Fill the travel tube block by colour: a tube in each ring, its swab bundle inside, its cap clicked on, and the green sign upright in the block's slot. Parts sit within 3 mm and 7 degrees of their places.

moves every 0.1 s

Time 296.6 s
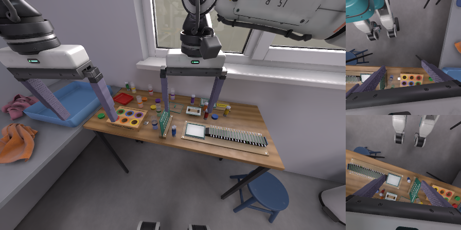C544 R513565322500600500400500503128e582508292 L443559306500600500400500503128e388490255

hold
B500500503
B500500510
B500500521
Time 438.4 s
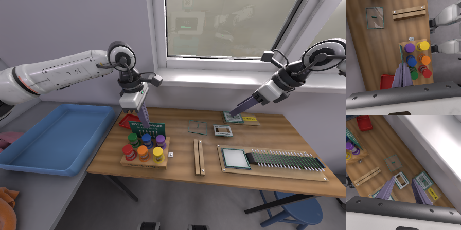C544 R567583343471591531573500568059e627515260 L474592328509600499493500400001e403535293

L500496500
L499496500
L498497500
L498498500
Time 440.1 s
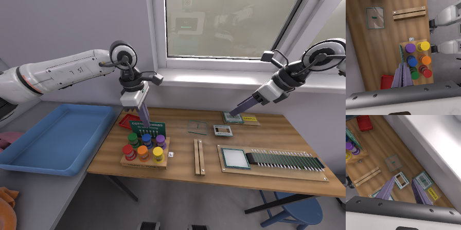C544 R567583343471591531573500568059e627515260 L474592329509600497493498400002e404535294

hold
L500500500500500500500
hold
L500495500
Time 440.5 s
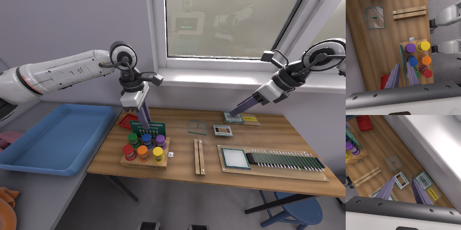C544 R567583343471591531573500568059e627515260 L474593329509600498493498400024e403536294

L500485500
L500473497500500500505
L500463492501500500500
L499459484501500500540
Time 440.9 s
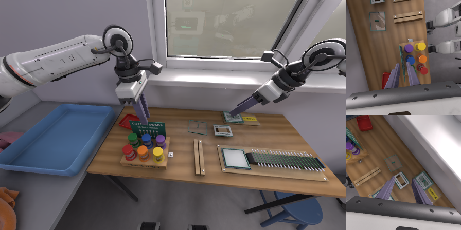C544 R567583343471591531573500568059e627514259 L474582327509600499493499400024e404531294

L498462476501500500540e493479493
L497471475500500500540
L498482480500500500529
L499491488
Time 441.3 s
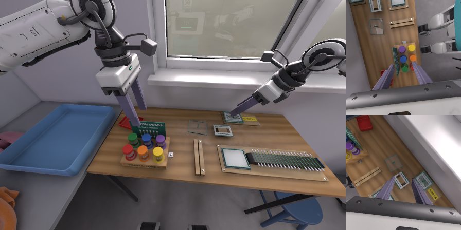C544 R567583343471591531573500568059e627515260 L474569318509600500493501400064e401524291

L500496495
L500498498
hold
hold
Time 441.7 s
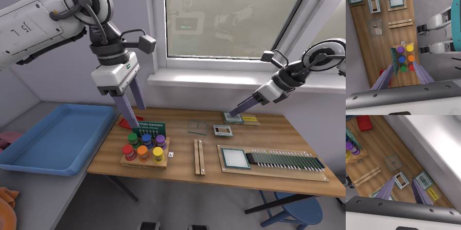C544 R567583343471591531573500568059e627515260 L473568316509600500493500400070e401523291

hold
hold
hold
hold
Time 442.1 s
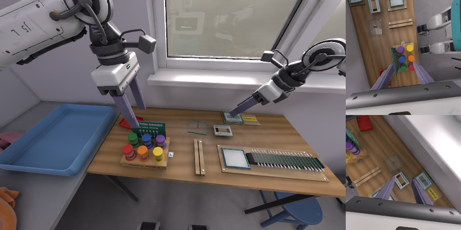C544 R567583343471591531573500568059e627515260 L473568316509600500493500400070e401523291

hold
hold
hold
hold
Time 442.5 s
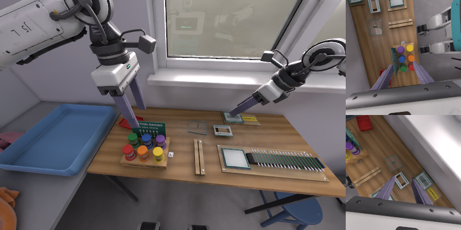C544 R567583343471591531573500568059e627515260 L473568316509600500493500400070e401523291

done
